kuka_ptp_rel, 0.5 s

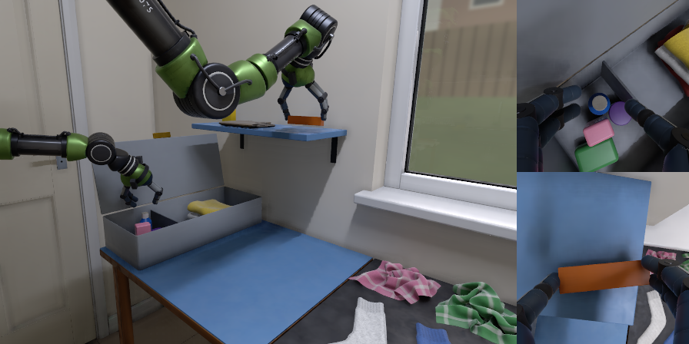R joints 10 35 89 45 -112 82, 700 -250 428, 38 0 -92, 19 -98 8, 90, tips 0 -54 145, 12 50 147, -12 58 147. L joints -22 -23 107 -13 -35 153, 425 169 144, 38 37 -85, 71 -71 1, 47, tips 0 33 145, 12 -31 146, -12 -32 147. Torso joints 803. Base. Camera -89 -759 467, 74 64 -22, 66 -76 1

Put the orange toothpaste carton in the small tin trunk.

R: PTP_REL {A1 -0.26, A2 -16.12, A3 22.08, A4 0.41, A5 3.33, A6 0.77}
R: GRIP(75.4)
R: SET_index({index_x 0.0, index_y 1.5, index_z -0.2})
R: SET_middle({middle_x 0.0, middle_y -0.9, middle_z -0.5})
L: PTP_REL {A1 5.15, A2 3.37, A3 14.72, A4 17.47, A5 -18.00, A6 -21.99}
L: GRIP(53.1)
L: SET_thumb({thumb_x 0.0, thumb_y 3.2, thumb_z 0.7})
L: SET_index({index_x 0.0, index_y -1.9, index_z 0.0})
L: SET_middle({middle_x 0.0, middle_y -2.0, middle_z 0.1})
